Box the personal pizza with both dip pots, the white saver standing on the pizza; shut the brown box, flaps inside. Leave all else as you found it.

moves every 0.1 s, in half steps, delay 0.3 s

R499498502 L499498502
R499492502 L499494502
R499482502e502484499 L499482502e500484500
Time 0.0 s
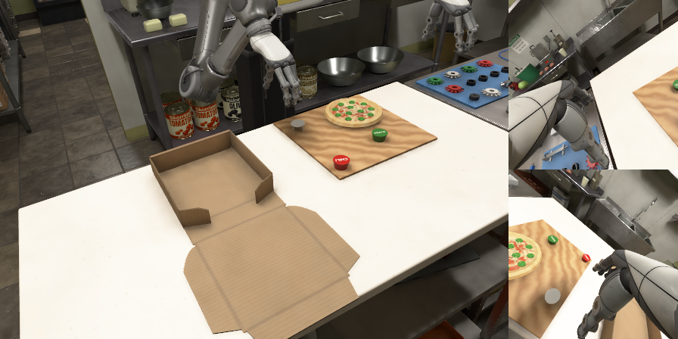C537 R513609478500600500553500415103t509490633i525612635m507613635r489613631e451623531 L625597509500600500447500585104t509510633i525388635m507387635r489387631e665573598

R499472502e502472501 L499472504e500472500
R499472504e499472502 L499472504e499472502
Re500486500 L499486504
hold
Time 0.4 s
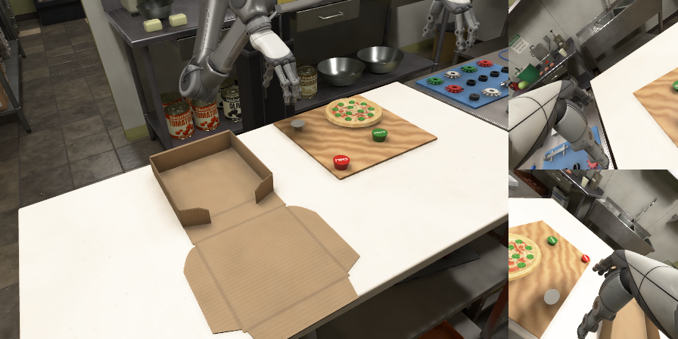C537 R513606477500600500553500415103t509490633i525612635m507613635r489613631e452620531 L625594509500600500447500585104t509510633i525388635m507387635r489387631e665570598

hold
hold
hold
hold
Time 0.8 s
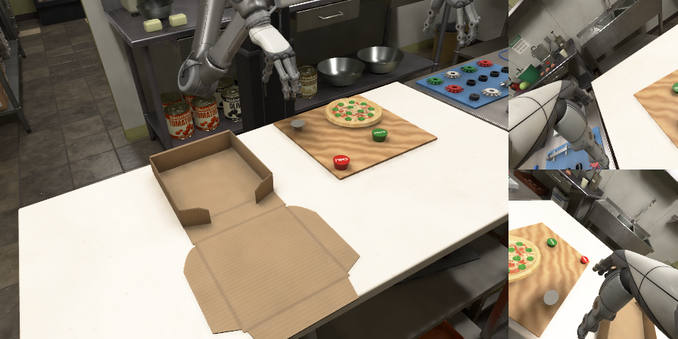C537 R513605478500600500553500415103t509490633i525612635m507613635r489613631e451619531 L625592509500600500447500585104t509510633i525388635m507387635r489387631e665568598

B499494499
B497484498
L496498501 B495472496
R490500497 B494461495
B492451493
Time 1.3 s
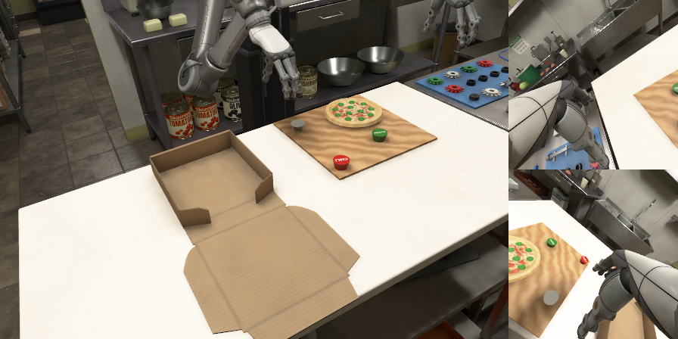C537 R512604478499600500553500415103t509490633i525612635m507613635r489613631e448619530 L625592509500600500447500585104t509510633i525388635m507387635r489387631e662568597

B490443492
B489438491
B489434491
B489433491
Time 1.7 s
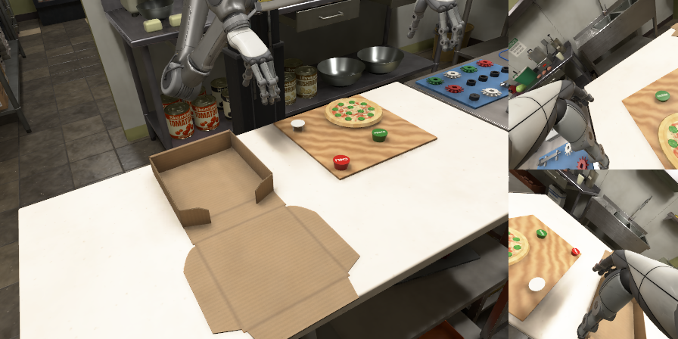C537 R493604471500600500551500414103t509490633i525612635m507613635r489613631e429619524 L606592500500600500449500586104t509510633i525388635m507387635r489387631e643568586

B488433491
B489437491
B490441492
B491448493
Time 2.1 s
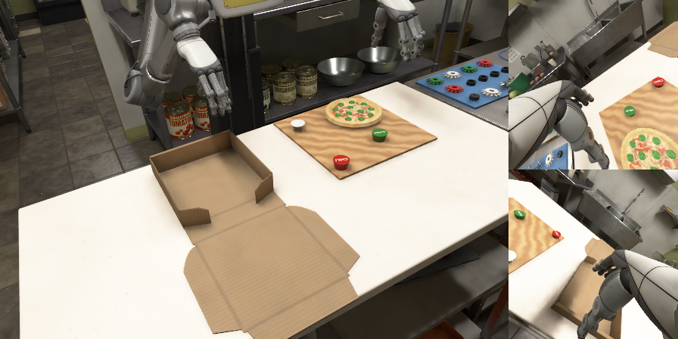C537 R463604461500600500549500413103t509490633i525612635m507613635r489613631e400619516 L577592487500600500451500587104t509510633i525388635m507387635r489387631e616568573

B493457494
B495467495
B496479497
B498491498
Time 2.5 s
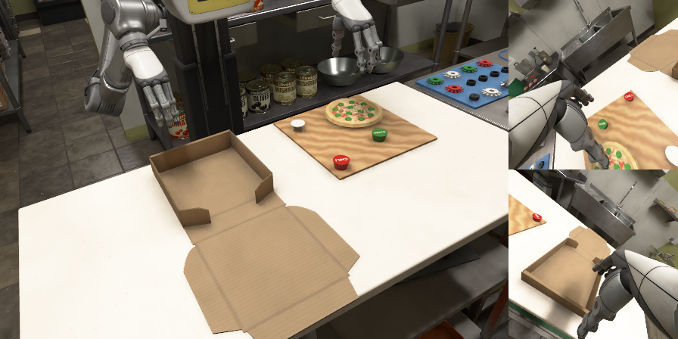C537 R435605452500600500547500412103t509490633i525612635m507613635r489613631e377619510 L548592476500600500453500588104t509510633i525388635m507387635r489387631e594568562

hold
hold
hold
hold
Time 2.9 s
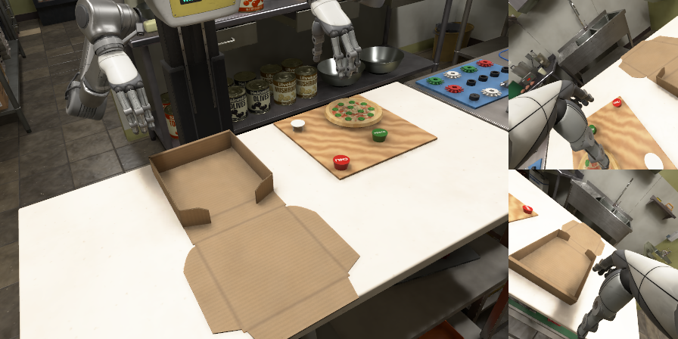C537 R429604451500600500546500411103t509490633i525612635m507613635r489613631e371619508 L543592474500600500454500589104t509510633i525388635m507387635r489387631e589568560

hold
hold
hold
hold
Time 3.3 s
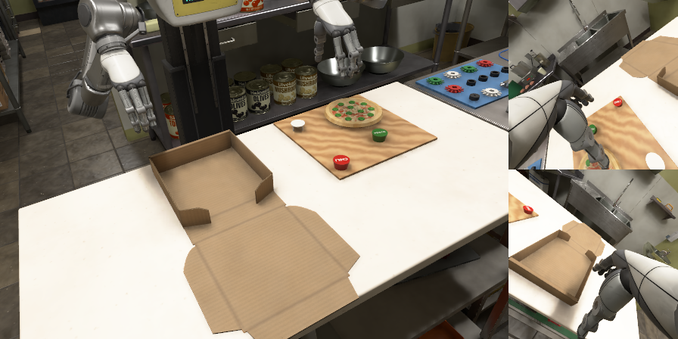C537 R429604451500600500546500411103t509490633i525612635m507613635r489613631e371619509 L543592474500600500454500589104t509510633i525388635m507387635r489387631e589568560

R516500502500496500500t500503501i500497501m500497500r500497500e490490488 L507498504500502500500t500497501i500503501m500503500r500503500
R535504498500490500500t501506501i500494501m500493500r500493500e485480476 L515498507500506500500t501494501i500506501m500507500r500507500
R564510496500482502500t501509500i500491500m500490500r500491500e508482465 L528498510500512500500t501491500i500510500m500510500r500510500
R590514493500476500500t502510500i500490500m500489500r500490500 L540498513502516500500t502489500i500510500m500511500r500511500
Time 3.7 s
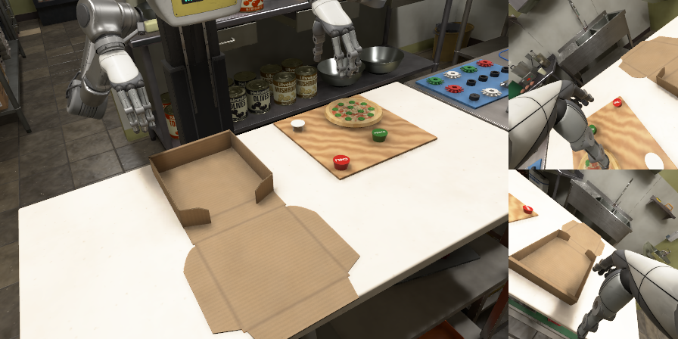C537 R429604451500600500547500412103t509490633i525612635m507613635r489613631e370618508 L543592474500600500454500589104t509510633i525388635m507387635r489387631e589568560

R608516491500470500500t502509500i500491499m500489500r500489500 L550498515502518500500t502491499i500509499m500511500r500511500
R619516490500468500500t502510500i500491500m500489500r500489500 L552498516502520500500t502491500i500509500m500511500r500511500
R623516491500466502500t502510500i500490500m500489500r500489500 L552498516502520502500t502490500i500510500m500511500r500511500
R621516492502466500500t502510500i500489500m500490500r500490500 L552498516500520502500t502489500i500511500m500510500r500505500
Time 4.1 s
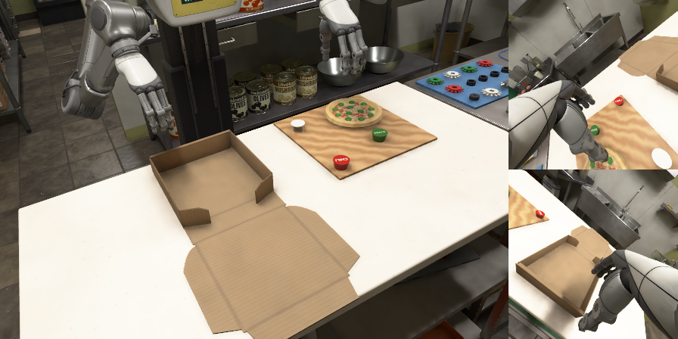C537 R444607449499600501558501419084t510501634i525601636m506601635r489602631e376615500 L549592476500600501462499592083t511499634i525399636m506399635r489399631e594566568

R621514492502466500500t501504500i500496500m500495500r500495500 L554498516500520500500t501496500i500505500m500505500r500505500
R621510490500466500500t501504500i500496500m500496500r500496500 L554498516502520500500t501496500i500504500m500503500r500504500
R623508491500464500500t500502500m500499500 L552496516502520500500t500496500i500502500
R621510490500466498500t501514499i500491499m500496499 L550498515502520500500t501486499i500508499m500504499
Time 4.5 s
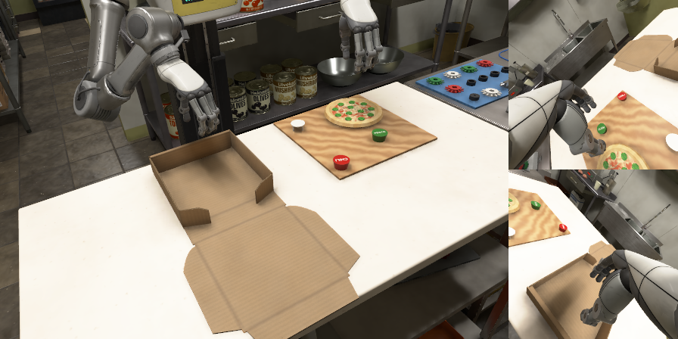C537 R472611447496600502578504437058t512513634i525588636m506587635r489588631e391613491 L562592479500600502478498598057t513486634i525413635m506413635r489410631e599562579

R621512488500466498500t500501500i500499500m500499500 L550498515502520500500t500499500i500501500m500501500
R621514490500466498500t500499500 L552498516502520500500
R619518490500466498500 L550498515502520500500
R619522492498466500500i500501500m500501500 L550498515502520500500
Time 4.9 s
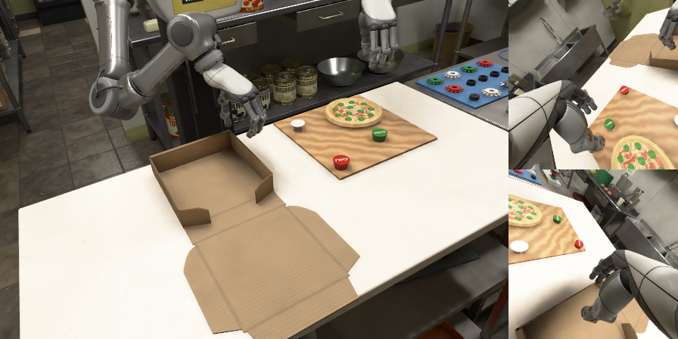C537 R494614445495600502590505456048t514520634i525583635m506585635r489586631e408606482 L572592481500600504491496599047t514479633i525417635m506415635r489413631e602558587

R617524489498468500500 L548498515502520500500
R617524491500468498500 L548496515500520500500
R610524492500468498500 L544496514500518500500
R600522494498472498500e587432489 L540496513502516498500
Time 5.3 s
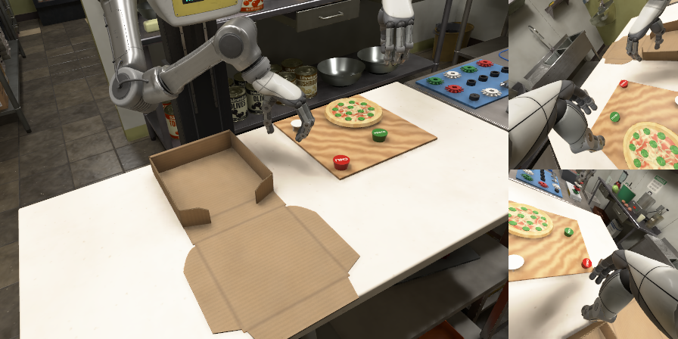C537 R520618442493600501598507479053t513516634i525586636m506585635r489586631e427597478 L583592484500600506506494600053t513484634i525415636m506415635r489413631e604553593

R573514494498480498500 L529498508502512498500
R546508494498486498500 L517496506500508500500
R521502499 L505496503500504500500
hold
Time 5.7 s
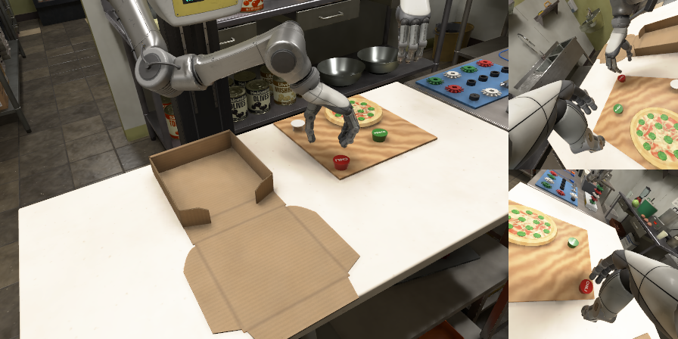C537 R542624440492600500600508500053t513516634i525586635m506586635r489586631e444585475 L593592487501600506519493598053t513484634i525415636m506415635r489413631e604551595

hold
L498498502
hold
hold
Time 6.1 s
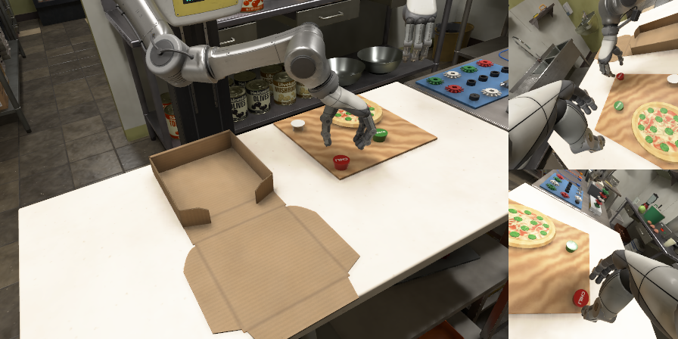C537 R546625440493600499600507504053t513516634i525586635m506586635r489586631e447583476 L594592487501600507521493597053t513484634i525415636m506415635r489413631e604550596

L495498503
R495496503
L495496503
hold
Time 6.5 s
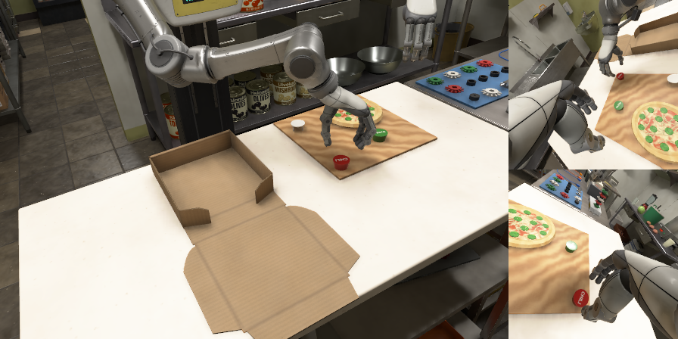C537 R546625440493600499600507504053t513516634i525586635m506586635r489586631e447583476 L595592487501600507521493597053t513484634i525415636m506415635r489413631e604550596

hold
hold
R498504502
R498512500
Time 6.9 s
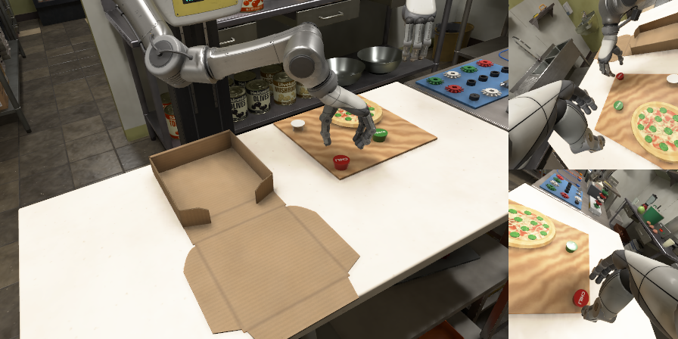C537 R546624440493600499600507504053t513516634i525586635m506586635r489586631e447583476 L594592488501600507521493597053t513484634i525415636m506415635r489413631e604550596

R496526499502498500500
R496536499
R498542500
R498542500
R496536501
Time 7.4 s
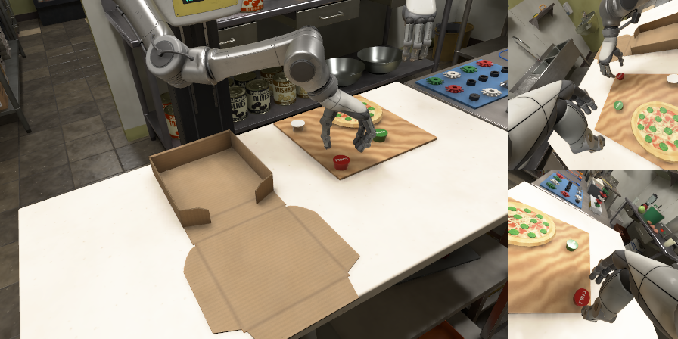C537 R546630439493600500600507505053t513516634i525586635m506586635r489586631e448584477 L594592488501600507521493597053t513484634i525415636m506415635r489413631e604550596

R496526501
R496516501
R498506502
R497502503
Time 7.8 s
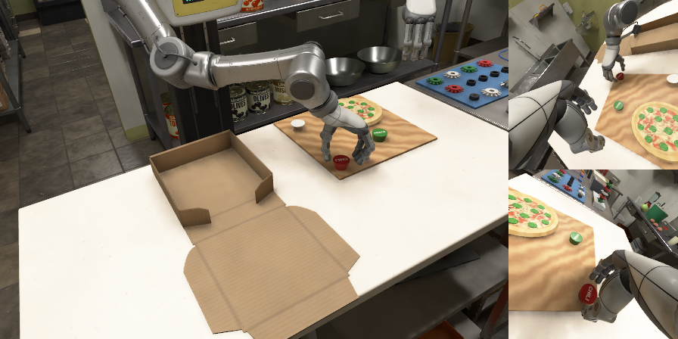C537 R546637439493600500600507505053t513516634i525586635m506586635r489586631e449586479 L594592488501600507521493597053t513484634i525415636m506415635r489413631e604550596

hold
hold
hold
hold
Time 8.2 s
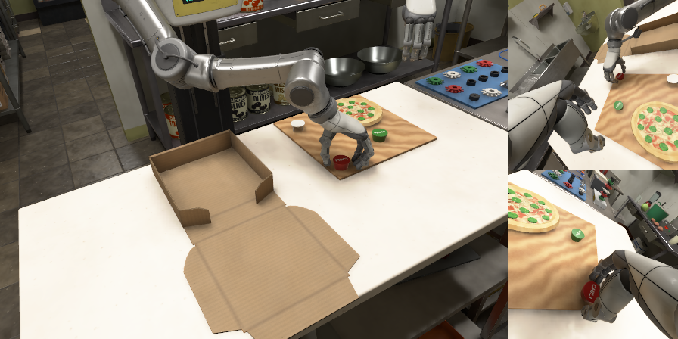C537 R546639439493600500600507505053t513516634i525586635m506586635r489586631e449586479 L594592488501600507521493597053t513484634i525415636m506415635r489413631e604550596

Rt500502500i500498500m500498500r500498500
Rt501505500i500495500m500495500r500495500
Rt501509500i500491500m500492500r500492500
Rt502511500i500489500m500490500r500490500
Rt501507500i500496500m500493500r500493500
Ri500498500m500499500r500494500
Rt500507498i500496498m500500499
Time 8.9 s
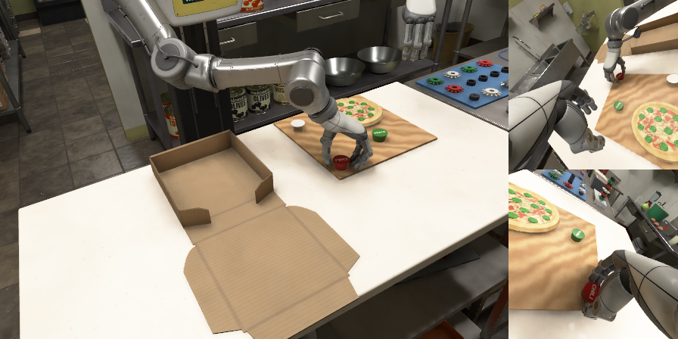C537 R546639439493600500600507505038t514523634i525577636m506578635r489578631e449586479 L594592488501600507521493597053t513484634i525415636m506415635r489413631e604550596

Rt500510498i499494499m500498499
Rt500509498
Rt500505499m500496499r500498500
Rt500505499i500495499
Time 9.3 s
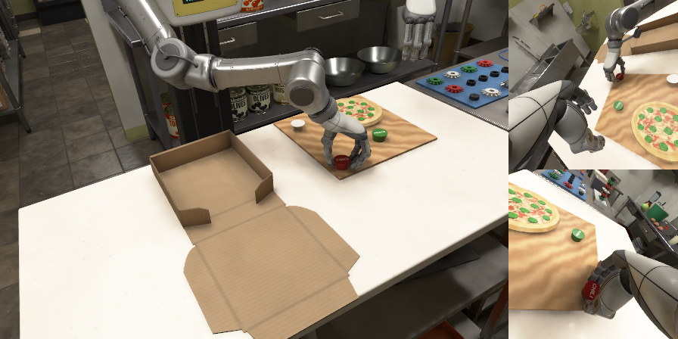C537 R546639439493600500600507505033t515527634i525576635m506577635r489573631e449586479 L594592488501600507521493597053t513484634i525415636m506415635r489413631e604550596

Rt500505499
Rt500506499m500497500r500499500
R496496501t500507499r500499500
R496486501t500507499
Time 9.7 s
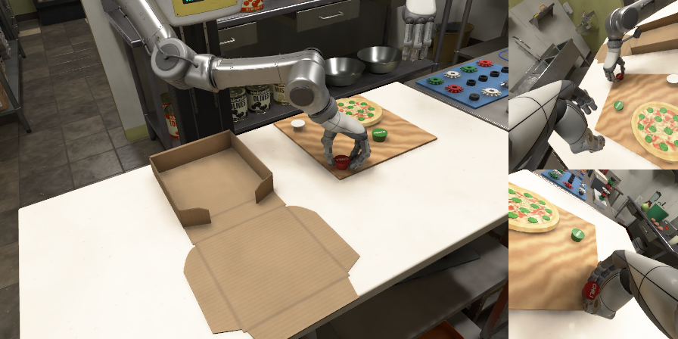C537 R546639439493600500600507505032t515526634i525575635m506575635r489571631e449586479 L594592488501600507521493597053t513484634i525415636m506415635r489413631e604550596

R496470501t500507499r500499500
R498448502t500507499
R493432503t500507499 L496498499
R475430503500498500500t500507499 L493504496
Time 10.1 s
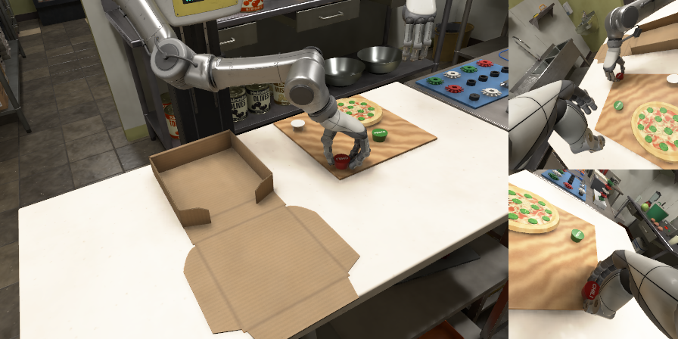C537 R546635439493600500600507505032t515526634i525574635m506575635r489570631e449586479 L594592488501600507521493597053t513484634i525415636m506415635r489413631e604550596

R452442504t500508498i499495499m500497499 L489510493
R419462504500496502500t500509498 L484518488
R394480507502494502500t500510498i499494499m500496499 L481524483e495516476
R378490506502492502500t500510498 L478530479e494518472
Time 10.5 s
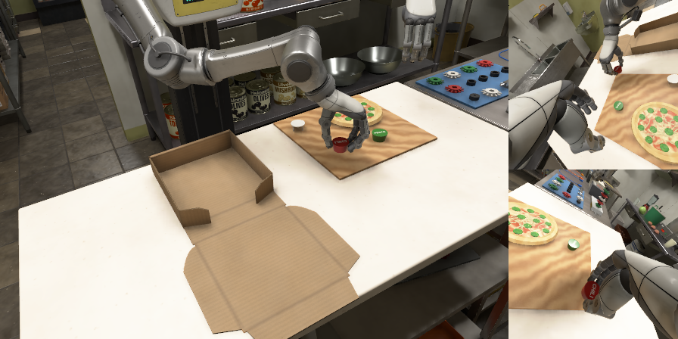C537 R540622440493600499600507506032t515527634i525574635m506575635r489569631e443585475 L594594486501600507521493598053t513484634i525415636m506415635r489413631e604551595

R372494506502492502500t500511498i500493499m500495499r500499500 L478530479
R369496508501490504500t500511498 L478532481
R371496508501490504500t500511498 L480532481
R371498508501492504500t500511498 L480532479
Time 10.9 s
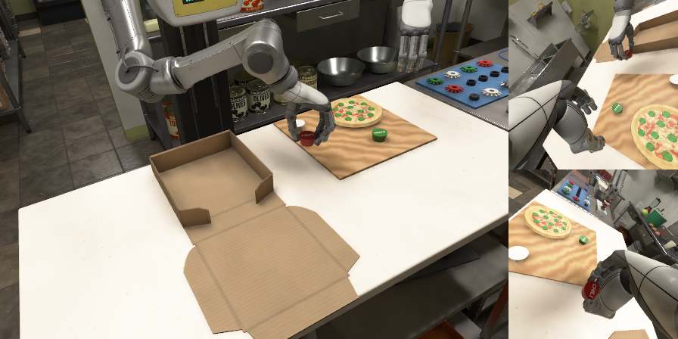C537 R519620440492600498599508511031t515527634i525574635m506575635r489569631e422592472 L590600482501600507521493597053t513484634i525415636m506415635r489413631e603555591

R369498508503492505500t500511497 L480532479
R369498508503492505500t500510497 L478532479
R369496508501492504500t500510497 L478532481
R371496508502492502500t500510498 L478532481
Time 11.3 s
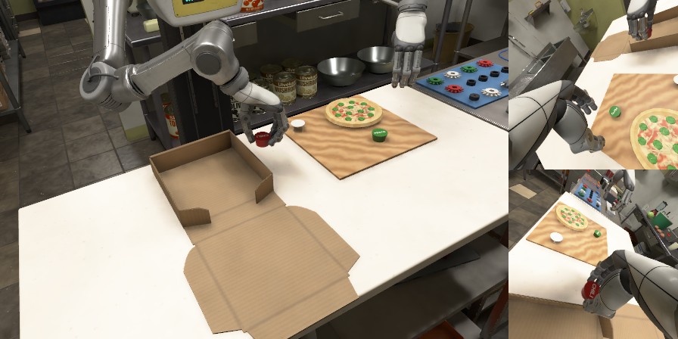C537 R493620442490599497598510517031t515527634i525574636m507575636r489569631e399595473 L586607478501600507521493597053t513484634i525415636m506415635r489413631e601560587

R372498506502492502500t500510498 L480532479
R374500507501492504500t500510498 L480532479
R379502508501492504500t500511498 L478534479
R400510506502494502500t500511498 L479536477
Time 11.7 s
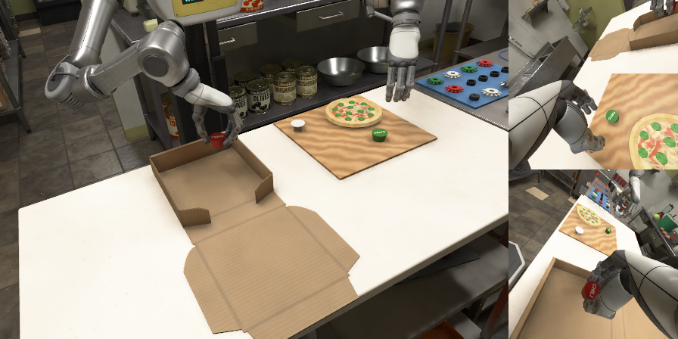C537 R463619443489599496597512523031t515527634i525574636m507575636r489569631e376594477 L582615473501600507521493597053t513484634i525415636m506415635r489413631e599565582

R425520506502494502500t500511498 L479536477
R454524502t499509499i499494499 L482532480
R481522502t499507499i499495499m500497499 L487524487
R495512503t499507499 L493512494
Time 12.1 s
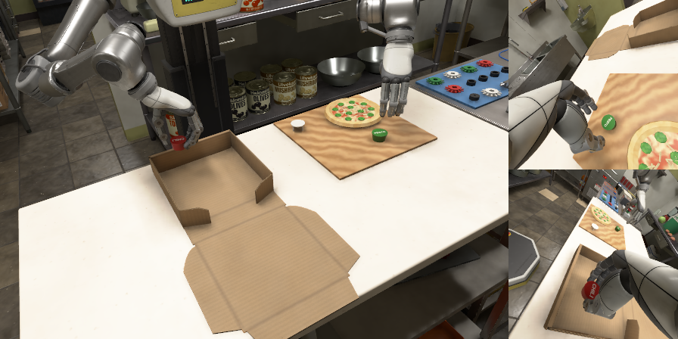C537 R444622444488599496595513527031t515527634i525574636m507575636r489568631e359591483 L577623468501600507521493597053t513484634i525415636m506415635r489413631e596570577

R499504504t499508498i499496499
Rt499508498
Rt499508498
Rt499508499
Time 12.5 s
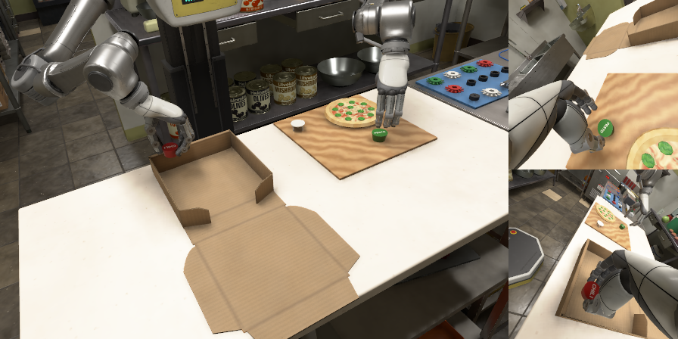C537 R443624444487599496595513527031t515526634i525574636m507575636r489568631e357592485 L576625466501600507521493597053t513484634i525415636m506415635r489413631e594572575

Rt499507499
Rt499508499
R502498502t499508498
Rt499508498
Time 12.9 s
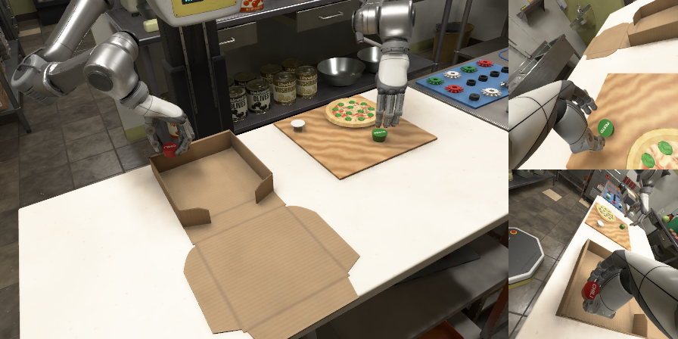C537 R443624444487599496595514527031t515526634i525574636m507575636r489568631e357592485 L576625466501600507521493597053t513484634i525415636m506415635r489413631e594572575

Rt499508498
Rt499508499
Rt499508499
R500502502t499508499 L500502502
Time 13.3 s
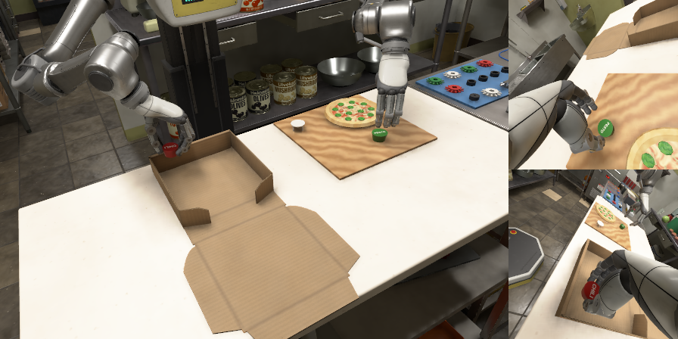C537 R443624444487599496595514527031t515527634i525574636m507575636r489568631e357592485 L576625466501600507521493597053t513484634i525415636m506415635r489413631e594572575

R500506502t499508498 L500510502
R502516502t499508498 L500520502502502498500
R501528504t499508498 L500530502
R501540504500502500500t499508498e511522513 L500536502
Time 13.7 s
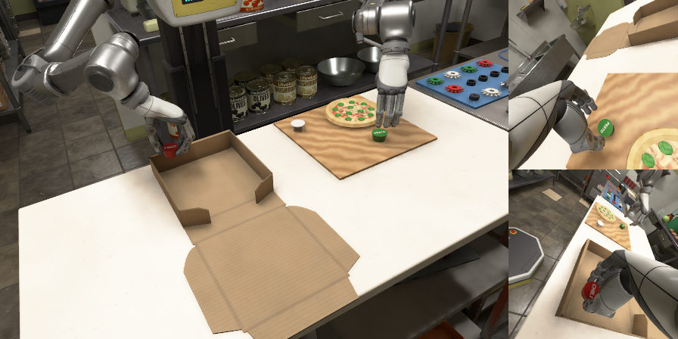C537 R443626444487599496595514527031t515526634i525574636m507575636r489568631e358592485 L576627466501600507521493597053t513484634i525415636m506415635r489413631e594573575

R500546502t499508499e513526515 L501538504
R502546502500500500500t499508499 L501534504
R500538502t499508499 L499530504
R500526502t499508498 L498520502
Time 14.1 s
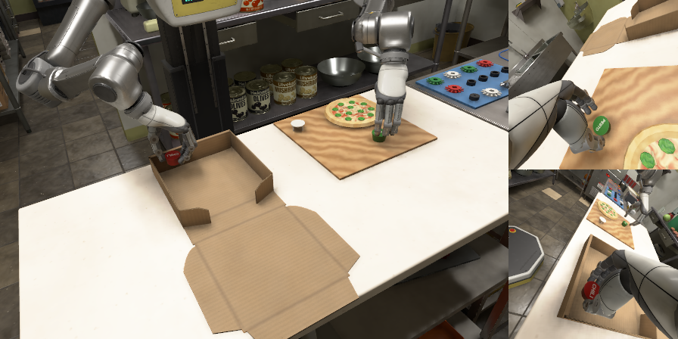C537 R443633444487599497595514527031t515527634i525574636m507575636r489568631e359596488 L576633466502600508522492597053t513484634i525415636m506415635r489413631e592576574

R499516504t499508498 L500512502
R499506504t499508498 L500506502
R500500502t499508498
Rt499508498
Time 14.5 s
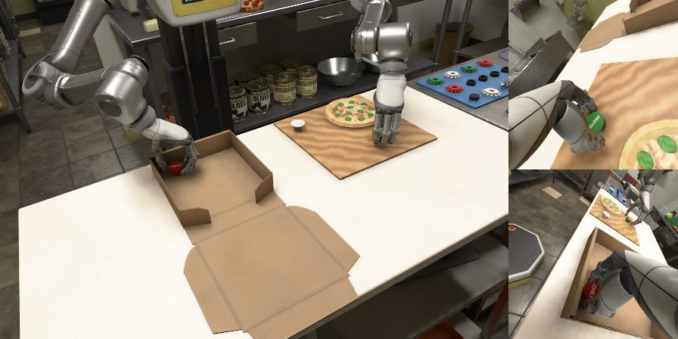C537 R443640445487599497595514527031t515526634i525574636m507575636r489568631e359598490 L576639466502600508522492597053t513484634i525415636m506415635r489413631e591578574

Rt499508498
Rt499508499
Rt499504499i500498499m500498499 Lt500497500i500504500m500503500r500504500
Rt500500501i500499500m500499500 Lt501494500i500507500m500507500r500507500
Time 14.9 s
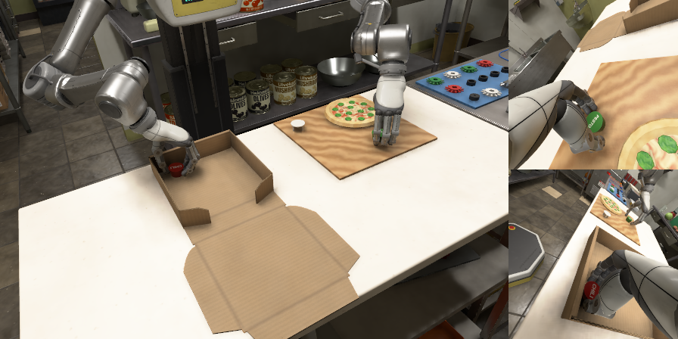C537 R443640445487599497595514527031t515526634i525574636m507575636r489568631e359598490 L576639466502600508522492597053t513484634i525415636m506415635r489413631e591579574

Rt500499500i500501500m500501500r500501500 Lt501491500i500510500m500510500r500510500
Lt502490501i500511500m500511500r500511500
Rt500500499i500502500m500502500r500502500 Lt501491501i500506500m500505500r500505500
Rt500499500m500502500r500502500 Lt500502500i500502500r500505500
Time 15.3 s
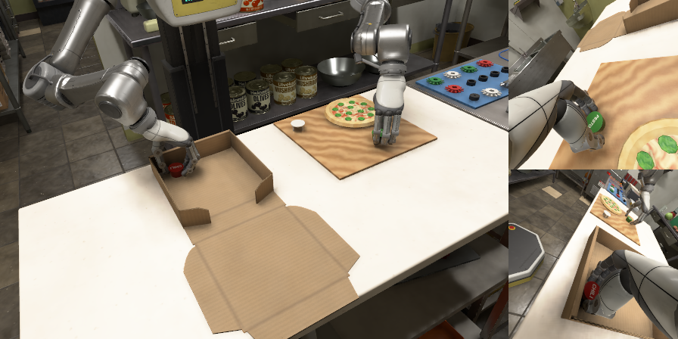C537 R443640444487599497595514527034t514524635i525575636m507575636r489569631e359598490 L576639466502600508522492597038t514477634i525423636m506422635r489422631e591579574

Rt499496500i500505500m500505500r500506500 Lt500498499i500502499r500504500
Rt499495500i500506500m500505500r500509500 Lt500493498i499505499m500502499
Ri500504500r500510500 Lt501488497i499506498m500503498
Rt500499500 Lt501489498m500503499r500501500
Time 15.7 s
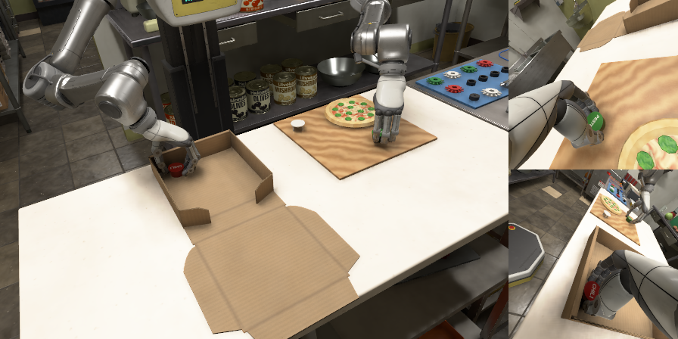C537 R443640444487599497595514527038t514523634i525577636m507578636r489572631e359598490 L576639466502600508522492597035t514477634i525426636m506425636r489428631e591579574

Lt501489498i500507499m500505499r500503500
Lt500490498i500508499
Lt500490498
Lt500490498
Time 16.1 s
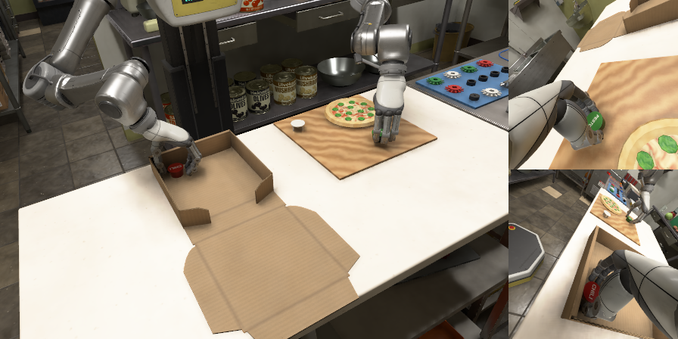C537 R443640444487599497595514527045t514520634i525581636m507582636r489581631e359598490 L576639466502600508522492597031t515474634i525426635m506426635r489431631e591579574

Lt500490498
Lt500490498
Lt500490498
R500492502 L500492502t500490498i499506498
R500478502 L500480502t500490498
R500458502 L500458502t500489498
R500436502 L499436504t500489498
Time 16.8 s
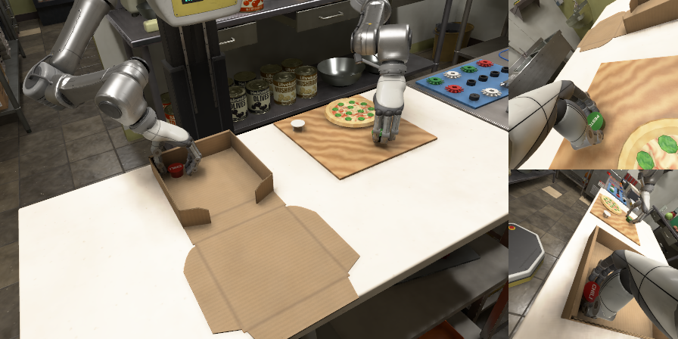C537 R443640444487599497595514527045t514520634i525581636m507582636r489582631e359598490 L576639466502600508522492597031t515474634i525427636m506426635r489433631e591578574

R498430502500502500500 L484426500500502500500t500490498
R497432497500504498500 L463434500500506500500t500490498
R495450495500506498500 L433454497500512500500t500490498
R492466490501510496500 L403472493502518500500t500490498
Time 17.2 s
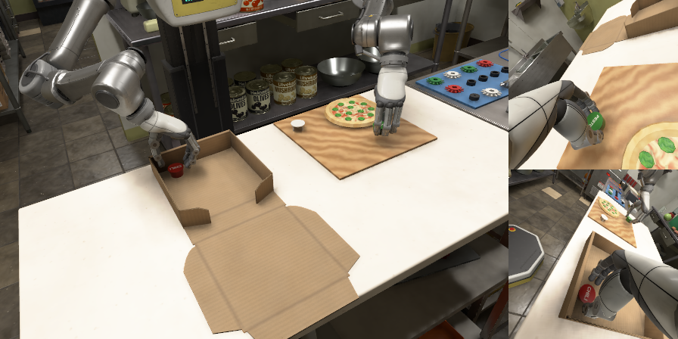C537 R443630444487599496595514527045t514520634i525581636m507582636r489582631e358594486 L576629466502600507522492597031t515474634i525427635m506426635r489433631e593573574

R489482487501514496500 L381488492502522498500t500490498
R487488485501514496500 L371494492502524498500t500490498e473506445
R489488485501514494500 L368494493502524498500t500490498
R490488488501514494500 L370494494502524500500t500490498
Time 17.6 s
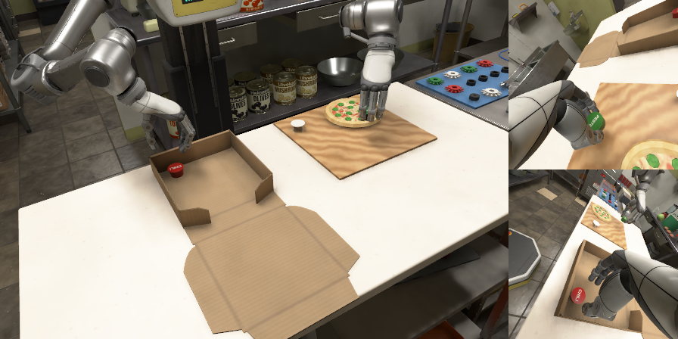C537 R442621443489599497597512521045t514520634i525581636m507582636r489582631e356591485 L561621465503600508531492595031t515474634i525427635m506426635r489433631e591573568

R490488488499514496500 L370494494502522500500t500490498
R490488488499514496500 L372494494502522500500t500490498
R490486488499514496500 L370496494502524500500t500490498
R489486487499514496500 L370496494502524498500t500490498
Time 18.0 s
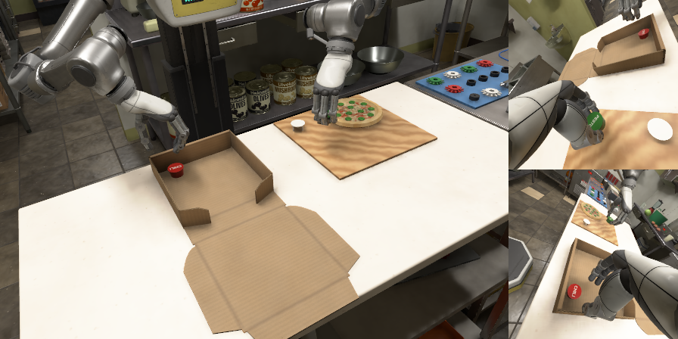C537 R440619439492600499599508511045t514520634i525581636m507582636r489582631e354591487 L533620463506599509547490588031t515474634i525427635m506426635r489433631e584575556

R490488488499514496500 L371494492502522498500t500490498
R490488488501514494500 L370494494502522500500t500490498
R490488488501514494500e503508507 L374494494502524500500t500490498
R490486490499514496500 L378496495500524500500t500490498
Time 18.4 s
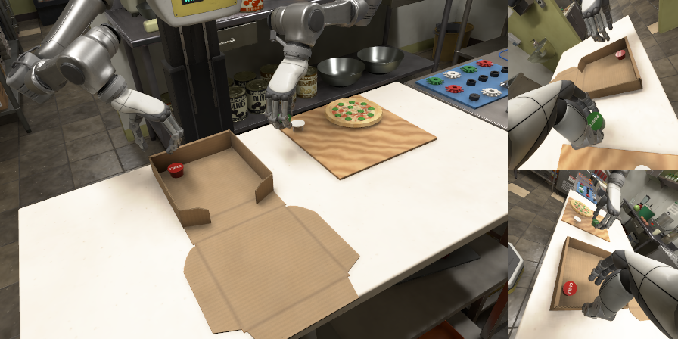C537 R438616436495600499600505501045t514520634i525581636m507582636r489582631e352591488 L506620461509599509561487578031t515474634i525427635m506426635r489433631e571576541

R494488492498512498500 L395504495500520500500t500490498
R495490495500508498500 L418516498500514500500t500489498
R499494496500506498500 L449520499500508500500t500489498
L477522501500504502500t500490498
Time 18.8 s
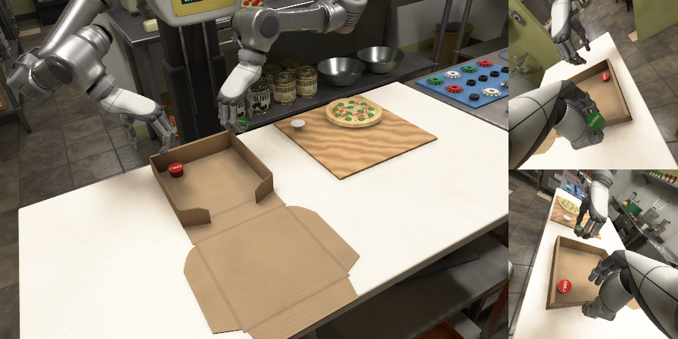C537 R436614433499600500600501491045t514520634i525581636m507582636r489582631e352592490 L480619459511599509573486567031t515474634i525427635m506426635r489433631e556576529

L495516503t500490498
Lt500490498
Lt500490498
Lt500490498
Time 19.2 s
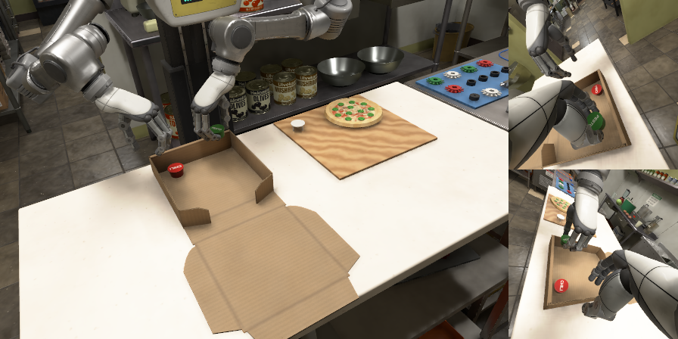C537 R436614432500600500599500487045t514520634i525581636m507582636r489582631e352592490 L470624459511599509577485563031t515474634i525427635m506426635r489433631e550578527

L500498502t500490498
L500502502t500490498
L502508502t500490498
L502520502t500490498
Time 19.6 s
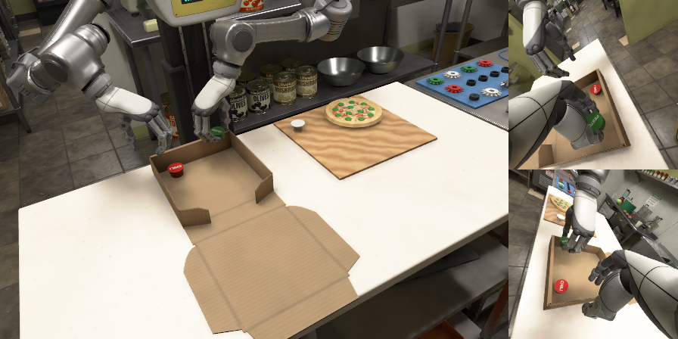C537 R436614432500600500599500487045t514520634i525581636m507582636r489582631e352592490 L470624459511599509577486563031t515474634i525427635m506426635r489433631e550578527

L502534502t500490498
L502544502t500490498
L502546502t500490498
L502540502t500489498
